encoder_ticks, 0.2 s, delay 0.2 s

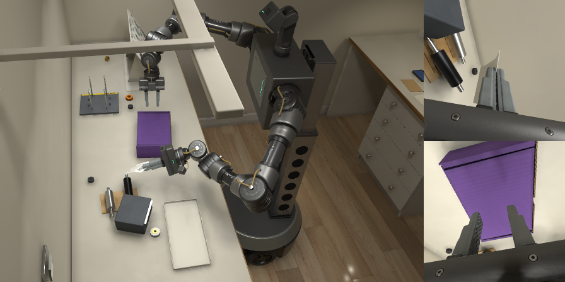R joints 103 14 -100 81 -70 19 72, 588 -57 166, 1 28 -96, -100 3 0, 36. L joints 55 59 -81 122 29 -65 -51, 626 336 169, 96 9 -27, 28 -36 89, 0. Torso joints 704. Base. Camera 611 1418 1341, -15 -71 -69, -99 14 7
3220,2210,912,2964,1252,2267,2863,36,2679,2717,1121,3440,2378,1314,1467,0,704,0,0,2048

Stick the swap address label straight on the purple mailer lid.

3220,2210,912,2965,1252,2266,2863,36,2745,2664,1105,3476,2149,1351,1593,0,704,0,0,2048
